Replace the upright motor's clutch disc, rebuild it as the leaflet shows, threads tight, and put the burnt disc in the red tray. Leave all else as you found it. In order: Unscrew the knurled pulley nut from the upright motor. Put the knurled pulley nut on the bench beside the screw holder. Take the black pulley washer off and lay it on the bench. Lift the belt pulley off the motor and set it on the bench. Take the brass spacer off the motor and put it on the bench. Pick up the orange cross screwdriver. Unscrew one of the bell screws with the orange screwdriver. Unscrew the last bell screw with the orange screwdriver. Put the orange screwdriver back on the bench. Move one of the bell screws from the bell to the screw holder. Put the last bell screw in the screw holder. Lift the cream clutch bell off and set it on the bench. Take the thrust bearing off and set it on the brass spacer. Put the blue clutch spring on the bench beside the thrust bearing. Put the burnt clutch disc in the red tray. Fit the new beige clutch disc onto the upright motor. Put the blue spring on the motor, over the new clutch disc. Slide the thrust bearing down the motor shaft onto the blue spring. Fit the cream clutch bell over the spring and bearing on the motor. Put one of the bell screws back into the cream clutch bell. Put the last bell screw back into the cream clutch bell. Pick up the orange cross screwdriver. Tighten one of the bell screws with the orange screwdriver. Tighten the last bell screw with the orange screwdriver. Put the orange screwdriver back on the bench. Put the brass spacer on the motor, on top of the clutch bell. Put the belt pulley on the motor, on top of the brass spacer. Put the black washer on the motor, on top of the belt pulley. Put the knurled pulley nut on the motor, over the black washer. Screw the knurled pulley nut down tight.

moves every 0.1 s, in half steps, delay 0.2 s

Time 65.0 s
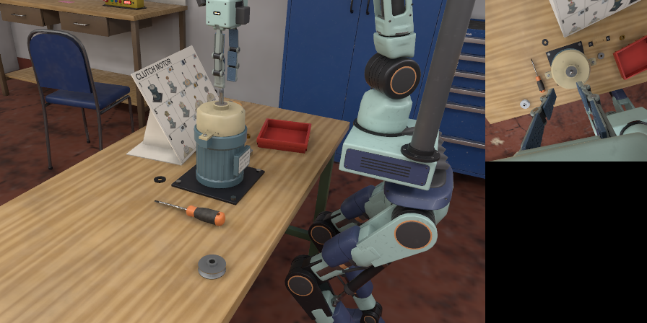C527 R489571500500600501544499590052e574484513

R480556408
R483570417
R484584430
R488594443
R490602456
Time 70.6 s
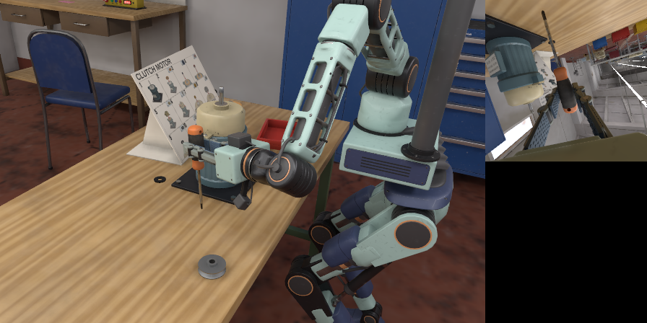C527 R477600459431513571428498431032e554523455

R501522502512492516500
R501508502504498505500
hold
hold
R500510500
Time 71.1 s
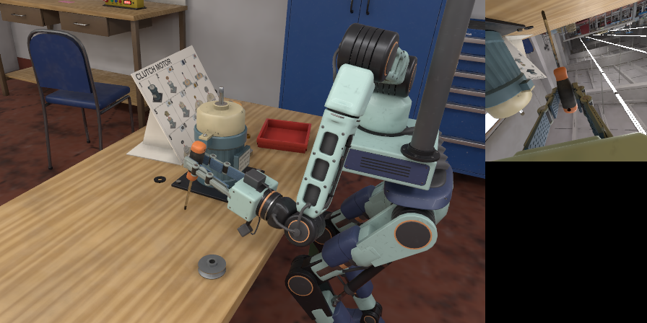C527 R477609459419480556443500418032e557541444

R500518500501500502500
R500522500
R502520499
R502514499
R499508498498500496500
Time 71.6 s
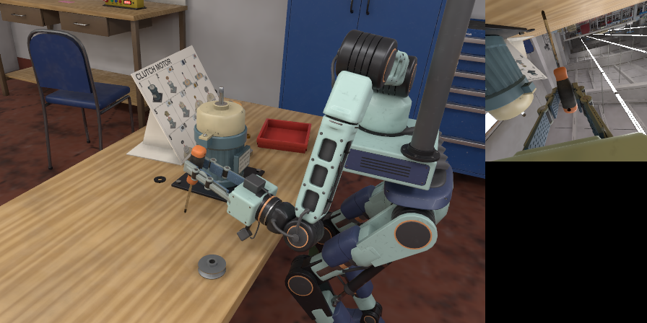C527 R477612459420480556443500418032e556545443

R498506501486500480500
R498506501472500460500
R501504502461500446500
R501504502456502437500
R502506504455502433500
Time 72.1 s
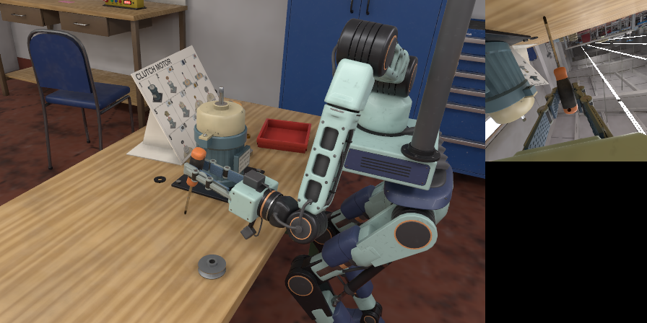C527 R477612459418495557443499418032e556536447

R502506504455500433500
R503508501455500433500
R498510501453500434500
R496512502451498435500
R496514502452498437500
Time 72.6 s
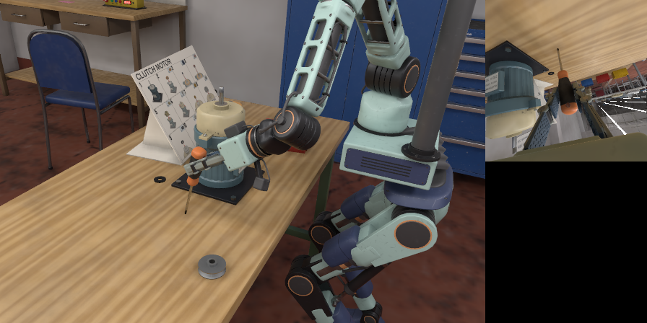C527 R477610459436561547442501419031e554504477

R494514501455498444500
R494512501462498454500
R496502500477500471500
R497486499489500486500
R501462497488500484500
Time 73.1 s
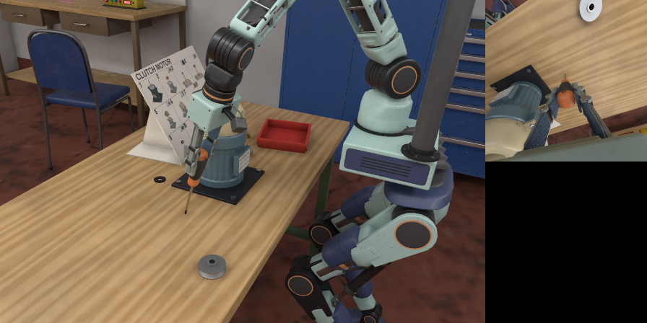C527 R476610460478596516443500418031e546499501

R498440501483500479500
R497446504483500479500
R498464501488500484500
R499482498493500490500
hold
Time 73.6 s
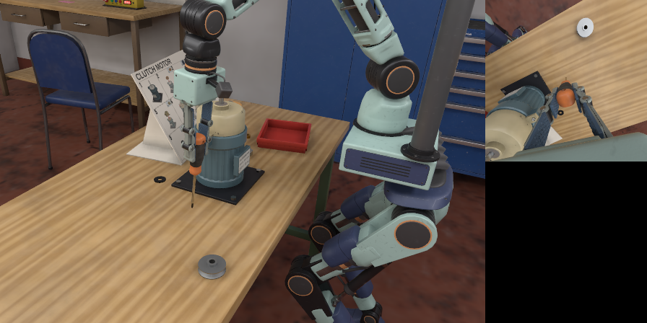C527 R476600460495600503442500418031e543499509

hold
hold
R501482502500504500500
R500466504500516500500
R502456513500552500500
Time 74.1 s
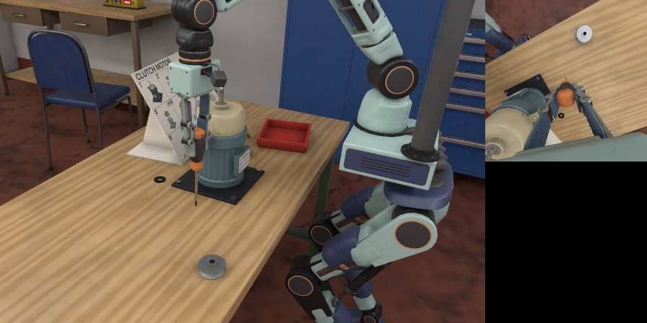C527 R475598460500600500443500418031e541500511

R502456519500588500500
R501458524500606500500
R501466524500612500500
R502470523500614500500
R502470523500614500500
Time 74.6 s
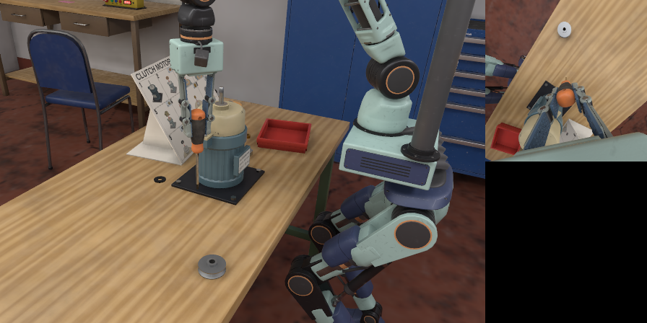C527 R476587463500600499407499463031e548496510

R501470526500614500500
R501470526500614500500
R503470525500612500500
R502470523500612500500
R501470524501616502500
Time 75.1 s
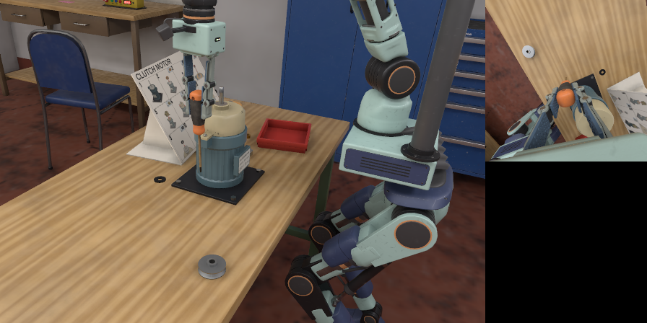C527 R476579470499600499423499564031e555492508

R501470526501614502500
R503470525501614502500
R503470525500616500500
R502472523502614499500
R501470524502612499500
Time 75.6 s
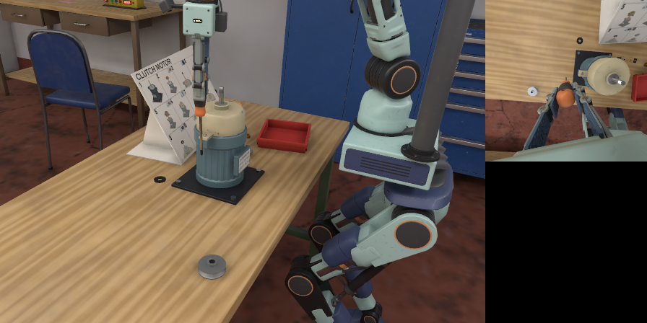C527 R477570477497600501519499598031e560489507

R502470523501614502500
R503470525501614502500
R503470525502614499500
R501472524502614499500
R501470524502614499500
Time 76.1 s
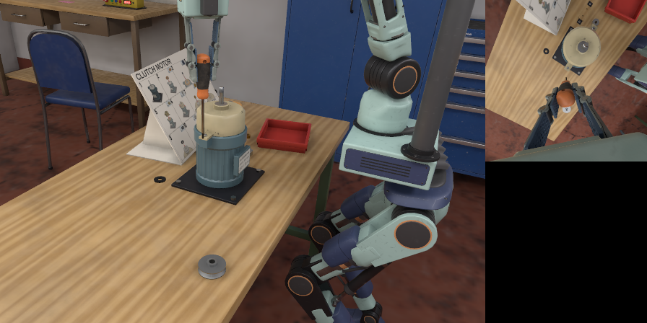C527 R477562484500600503595500530031e562489506

R502472523500612500500
R502480523500608500500
R501492521502596499500
R502510513502562499500
R500524504500528500500
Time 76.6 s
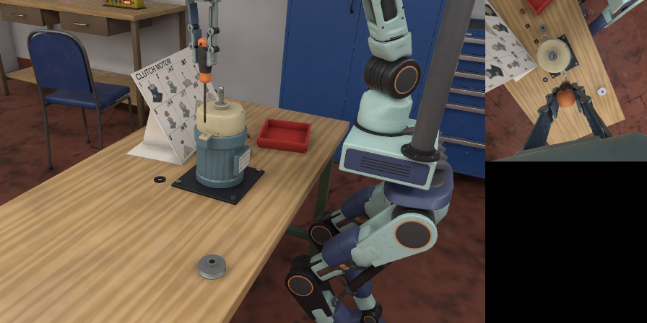C527 R478555490503600501573499432031e562489505

R501520502500510500500
hold
hold
hold
R498520501
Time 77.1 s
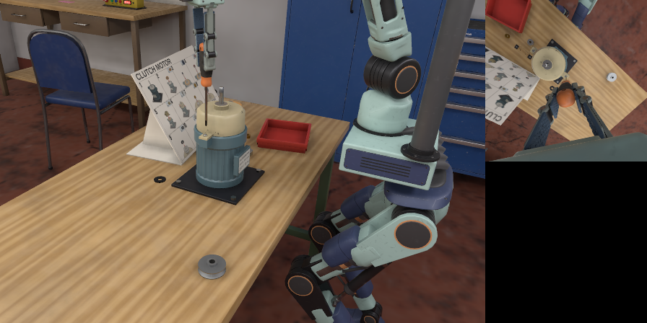C527 R478559492504600501549499413031e562489505

R498540501
R500542500
R500528500500492500500
R502514499500452500500
R500514500500410500500
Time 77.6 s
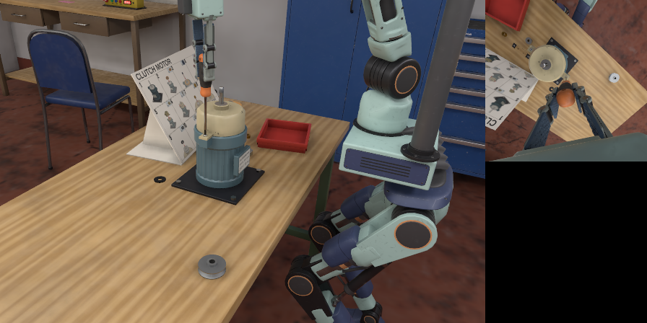C527 R478565492504600501550499413031e562489505

R500514500502390499500
R500514500499384498500
R500514500499382498500
R500514500499384498500
R500514500502382499500
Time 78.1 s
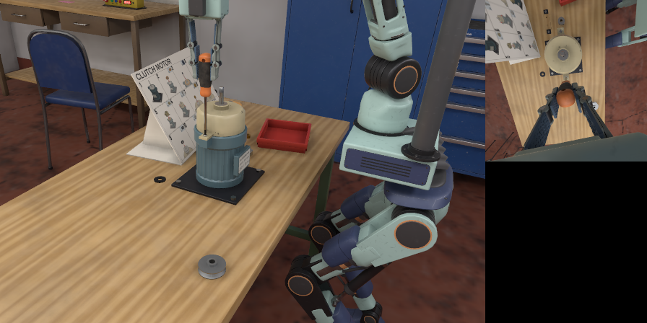C527 R478565492501600503598500483031e562488507

R500514500501382497500
R501514502501382497500
R501514502499384498500
R501514502501384497500
R500514500501382497500
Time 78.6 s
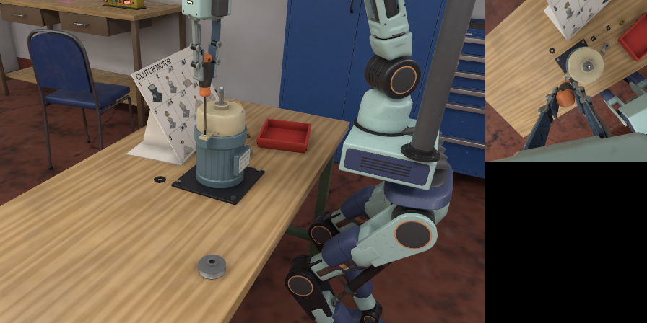C527 R478565492497600503561500579031e565487510

R501514502501384497500
R501514502501382497500
R501514502501382497500
R499514503502384499500
R499514503502384499500e493502503
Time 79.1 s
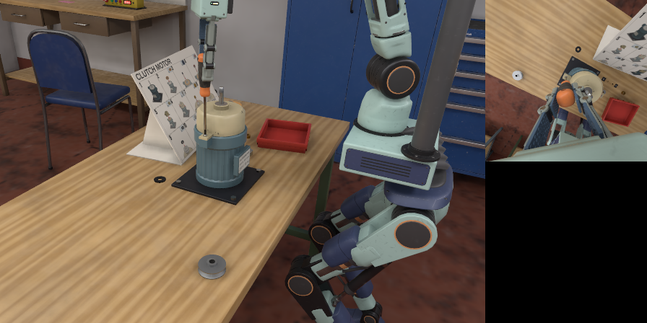C527 R478565492495600499458499591031e566486514

R498512501502382499500
R500512500502384499500
R500512500502384499500
R498512501502382499500
R498512501502382499500
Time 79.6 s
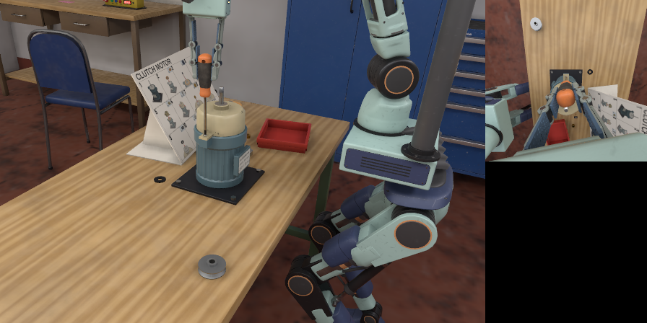C527 R478565492498600496400498506031e564487516

R499512503500384500500
R499512503500394500500
R500512500500434500500
R500512500502476499500
hold
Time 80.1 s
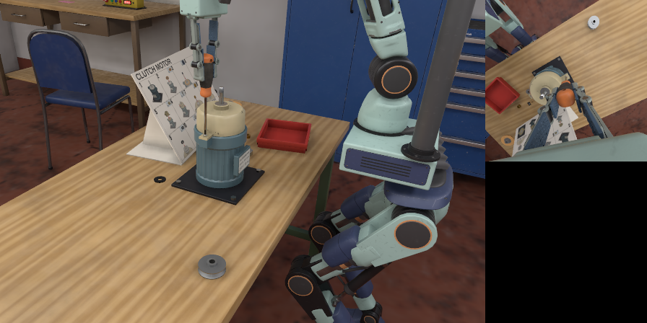C527 R478565492502600497443498418031e560488519

hold
R498500501
R498490501500508500500
R501488502500546500500
R503492501500588500500
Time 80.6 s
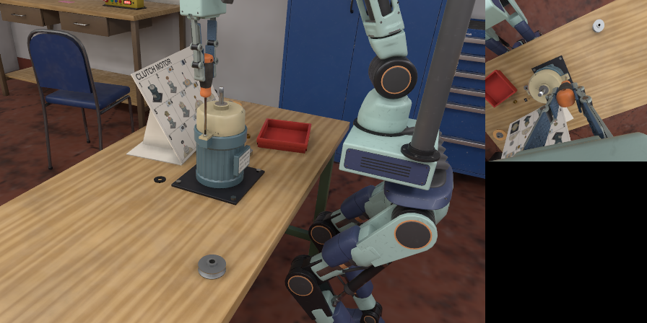C527 R478565492503600497446499416031e560489519

R500498500500608500500
R498500501502612499500
R500500500502616499500
R502500499500614500500
R502498499500614500500
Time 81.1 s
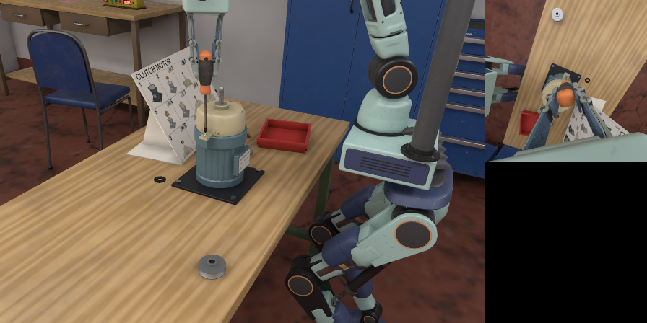C527 R478564492499600496401499487031e563487518

R500498500500614500500
R500500500500612500500
R500500500500614500500
R502500499500616500500
R500500500500614500500
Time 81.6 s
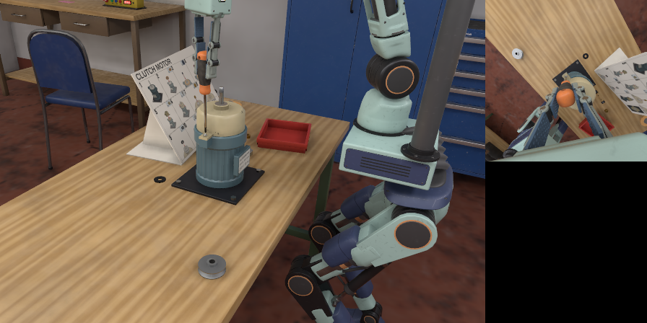C527 R478563492496600499441499581031e565486515

R500500500500616500500
R500500500500614500500
R500500500500612500500
R500500500500614500500
R500500500500614500500
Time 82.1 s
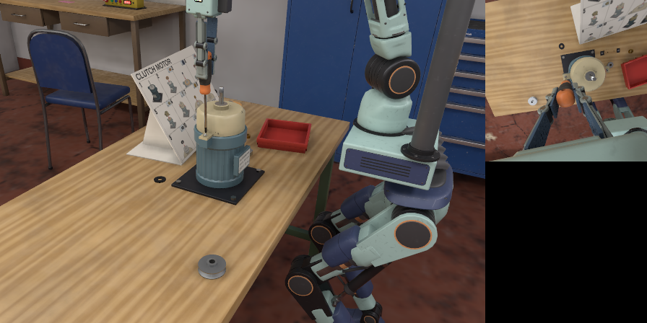C527 R478564492497600503543499590031e565486512

R499500498500614500500
R499500498500614500500
R500500500500614500500
R500500500500612500500
R500502500500604500500
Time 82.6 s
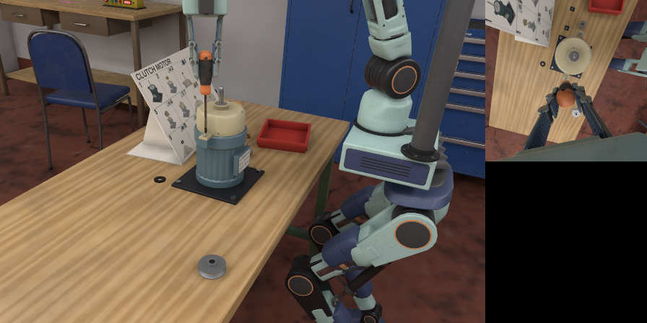C527 R478564492501600504600499505031e563488509

R500510500502564499500
R500518500500516500500
R500516500500456500500
R500510500500410500500
R500510500502390499500
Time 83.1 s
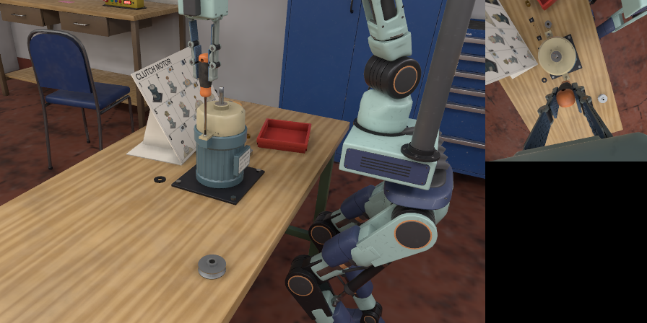C527 R478565492502600503588499453031e562488507

R500510500499386498500
R501510502499384498500
R501510502499382498500
R500510500502384499500
R500510500501384497500
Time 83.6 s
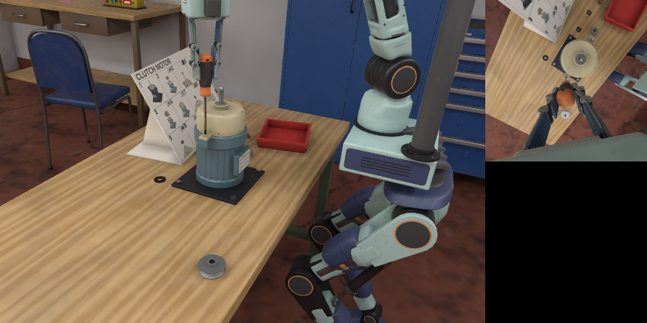C527 R478565492498600504587500550031e564487510

R501510502501384497500e504498505
R501510502499384498500
R501510502502384499500
R500510500502384499500
R501510502501384497500
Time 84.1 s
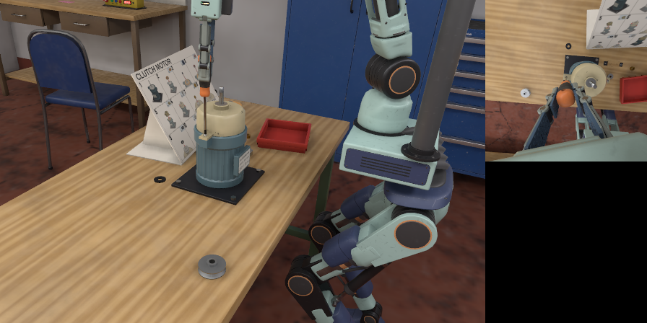C527 R478565492495600500497499600031e566486512

R498510501502382499500
R500510500502382499500
R501510502502384499500
R499510503502384499500
R498510501502384499500
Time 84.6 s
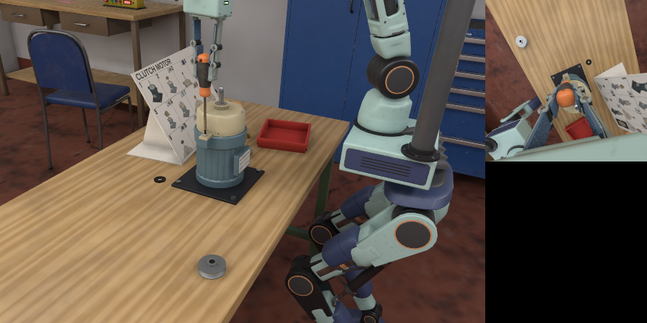C527 R478565492496600497411498545031e565486515

R498510501502384499500
R499510503502384499500
R499510503500384500500
R499510503500392500500
R500510500502434499500
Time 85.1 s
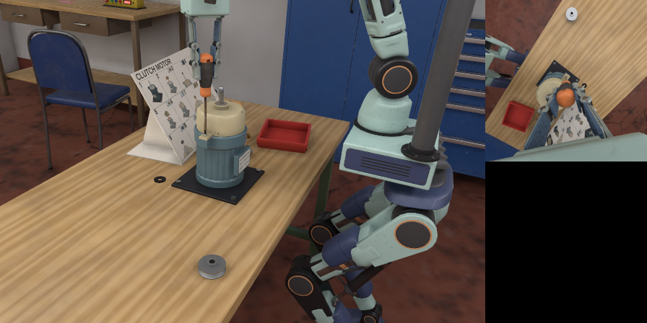C527 R478565492501600496418498443031e562488518

R500510500502474499500
hold
hold
R499500503
R499490503500508500500
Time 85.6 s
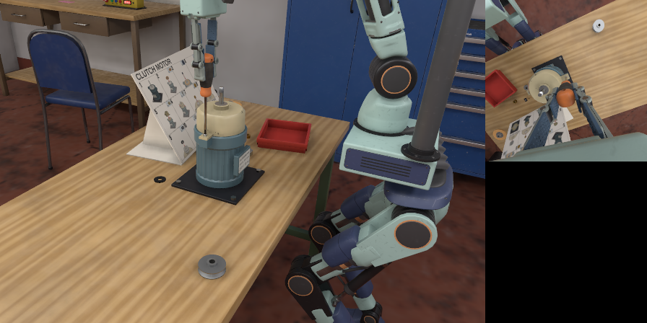C527 R478565492502600497447499415031e560488520

R501488502500546500500
R500492500500588500500
R499498498502608499500
R500500500502612499500
R503500501500614500500
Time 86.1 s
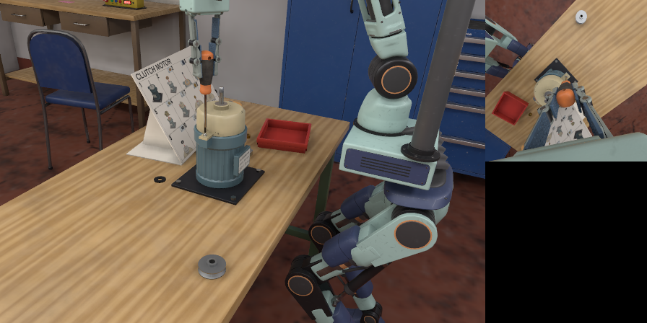C527 R478563492501600496415499447031e561488519

R501500502500616500500
R500500500500616500500
R500500500500614500500
R502498499500614500500
R500498500500614500500
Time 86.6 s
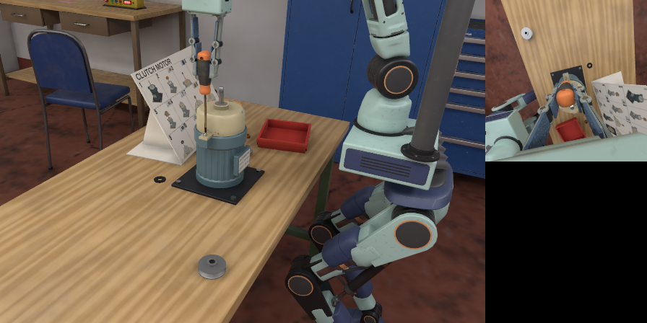C527 R478564492497600497413499549031e564487516

R500500500502612499500
R500500500500612500500
R500500500500614500500
R500500500500614500500
R499500498500614500500
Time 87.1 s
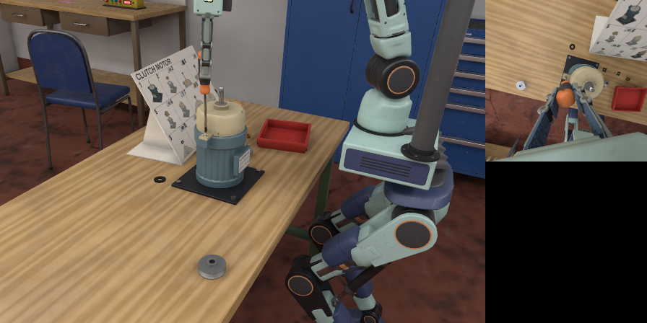C527 R478563492496600501502499600031e566486513

R499500498500614500500
R500500500500616500500
R500500500500612500500
R500500500500614500500
R500500500500614500500
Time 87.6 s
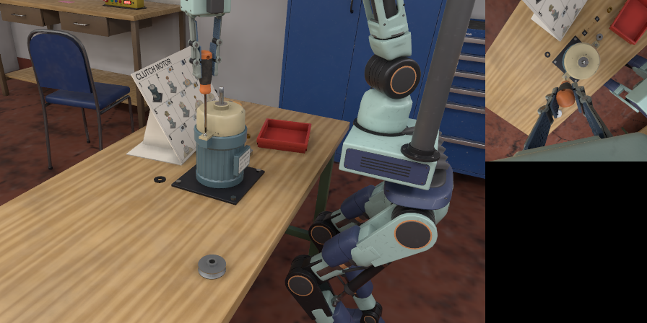C527 R478563492499600504589499546031e564487510

R500500500500612500500
R499502498500606500500
R500510500502566499500
R500518500502516499500
R500514500500456500500
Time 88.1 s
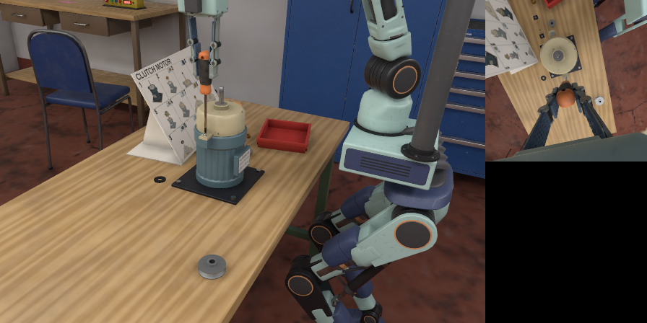C527 R478564492503600502587499450031e562488507

R502510499500410500500
R500510500500390500500
R500510500499384498500
R501510502499384498500e507498505
R501510502499382498500
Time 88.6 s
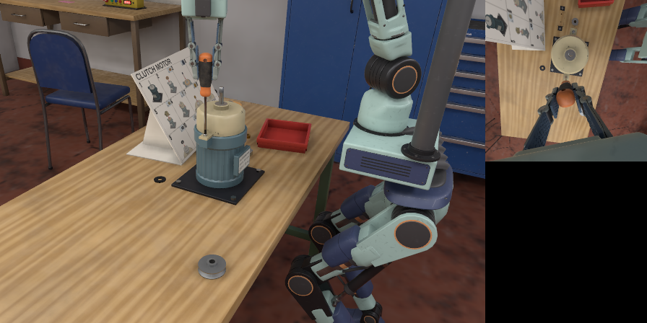C527 R478565492500600504600500509031e563488508

R502510499501384497500
R500510500501384497500
R501510502501384497500
R501510502501382497500
R501510502501382497500
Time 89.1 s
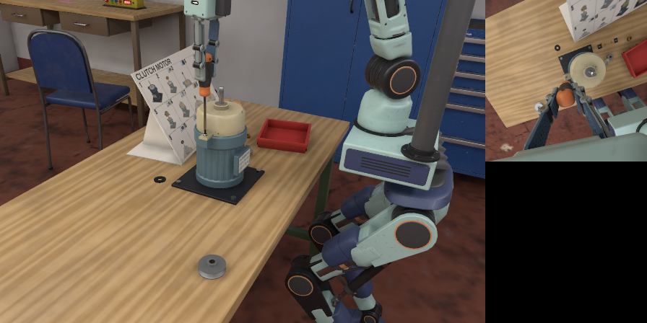C527 R478565492496600502540500592030e565487511

R501510502501382497500
R501510502502384499500
R501510502502384499500
R501510502502382499500
R499510503502384499500
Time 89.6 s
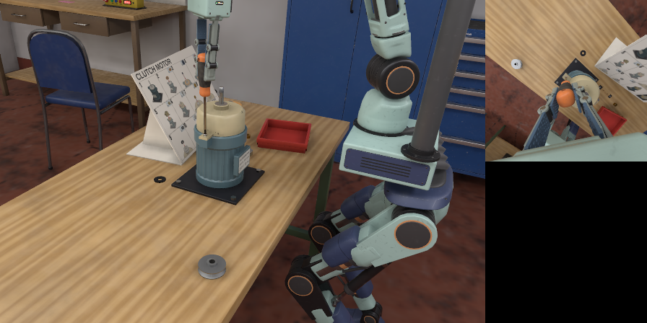C527 R478565492495600498438499579030e566486515

R498510501502384499500
R498510501504384498500
R500510500502384499500
R501510502500384500500
R499510503500384500500
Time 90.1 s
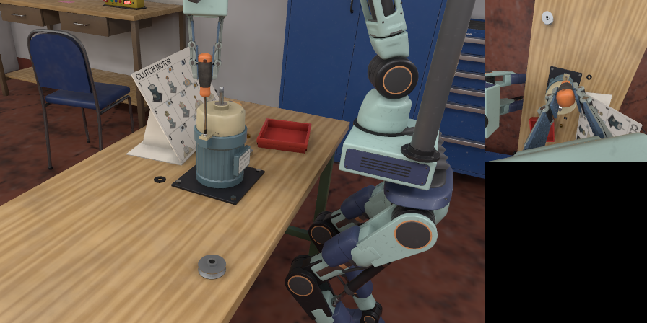C527 R478565492499600496402499483030e563487518

R498510501502392499500
R500510500502432499500
R501510502500474500500
hold
hold
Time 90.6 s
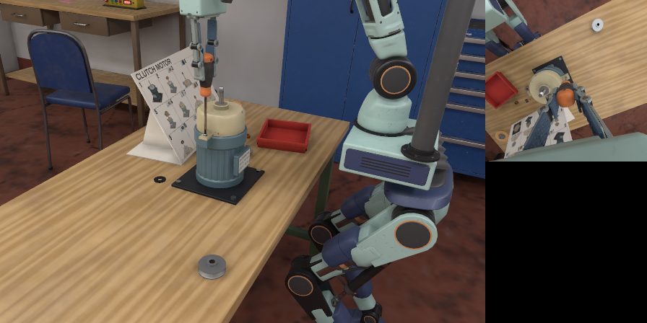C527 R478565492503600497446499416030e559489520

R498500501502498499500
R498490501502506499500
R500488500500546500500
R503492501501588502500
R502498499500608500500
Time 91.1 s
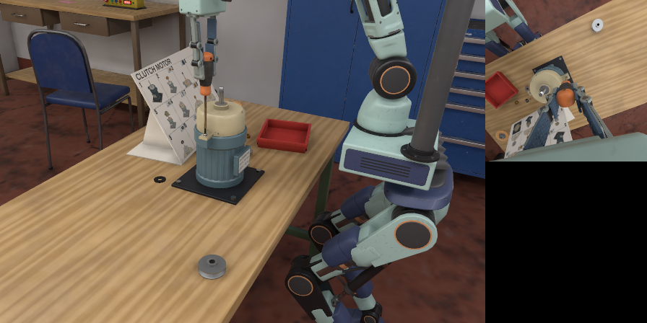C527 R478564492503600497441499419030e560489520

R500500500500612500500
R498500501502614499500
R500500500500614500500
R500500500500614500500
R503498501500614500500
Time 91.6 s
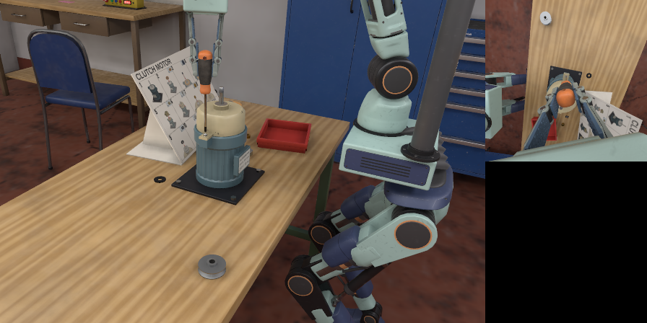C527 R478563492498600497400499509030e563487518

R502498499500614500500
R500500500500614500500
R500500500500614500500
R500500500500614500500
R499500498500614500500
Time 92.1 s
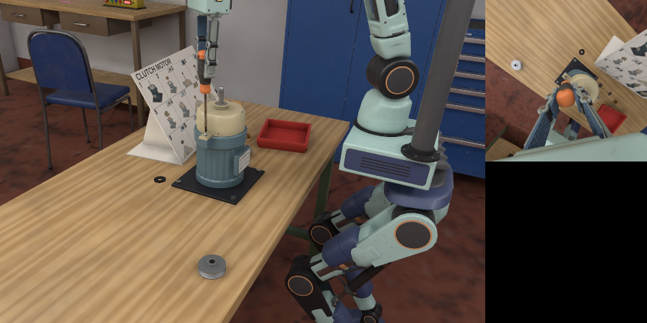C527 R478563492496600500459499591030e566486515

R499500498500614500500
R500500500500614500500
R500500500500614500500
R500500500500614500500
R499500498500614500500
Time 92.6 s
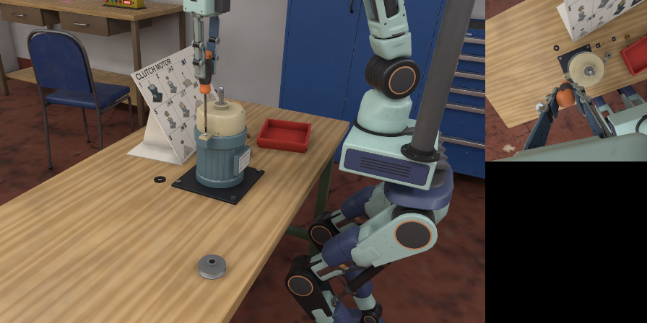C527 R478563492497600503561499579030e565487512

R500500500500616500500
R500500500500614500500e493504481
R500500500500612500500
R499502498500606500500
R500510500501566502500
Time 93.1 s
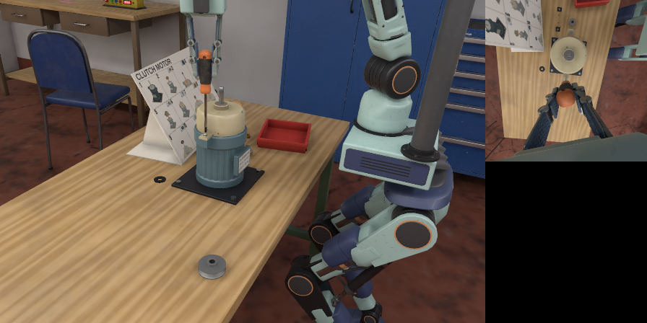C527 R478563492502600503599499484030e563488508

R500518500501516502500
R503514501500456500500
R500510500499410498500
R500510500501390497500
R500510500501384497500
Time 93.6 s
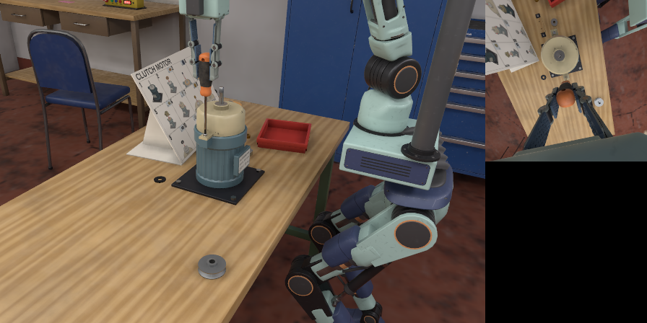C527 R478565492501600503595500467031e563488507

R501510502499384498500
R501510502499382498500
R501510502501382497500
R500510500502384499500
R501510502501384497500
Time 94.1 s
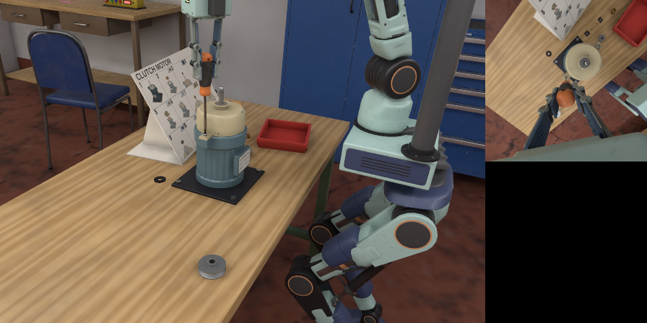C527 R478565492497600503574500567030e564487510

R501510502501382497500
R501510502501382497500
R501510502502384499500
R501510502502384499500
R499510503502384499500
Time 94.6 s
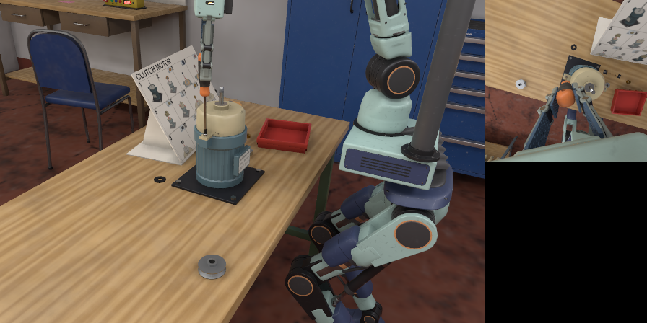C527 R478565492495600500476499597030e566486514

R499510503502384499500
R498510501502384499500
R500510500502384499500
R498510501502384499500
R499510503502384499500
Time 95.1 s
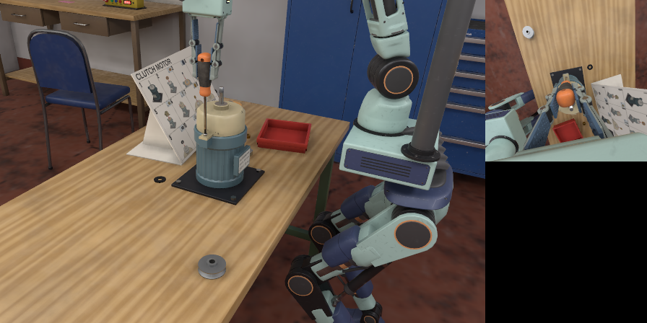C527 R478565492497600496403499526030e564487517

R499510503500382500500
R501510502500382500500
R500510500500392500500
R500510500502434499500
R500510500502474499500
